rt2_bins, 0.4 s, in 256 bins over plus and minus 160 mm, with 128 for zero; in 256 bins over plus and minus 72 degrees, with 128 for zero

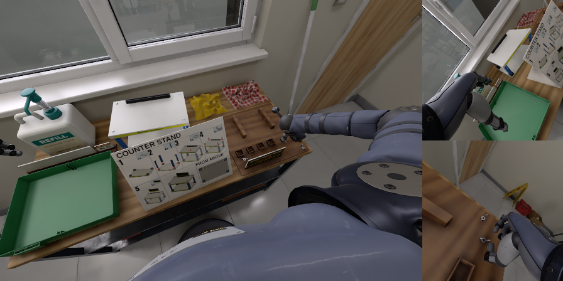R 410 -561 43, 0 0 -100, 4 -100 0, 14, tips 17 27 106, 17 67 107, 6 44 74, -10 40 66, -21 39 60. L 421 410 383, 0 0 -100, -86 50 0, 96, tips 15 12 123, 21 -104 125, 4 -106 125, -13 -107 121, -28 -104 102. Base. Head -20 57. Camera 116 -24 737, 51 -19 -84, -34 -94 0

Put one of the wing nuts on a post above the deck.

0 132 129 106 128 128 131 217 128 128 128 128 128 128 128 128 128 128 128 128 128 128 128 128 128 128 128 128 128 1 128 128 128 128 128 128 128 128 128 128 128 128 128 128 128 128 128 128 128 128
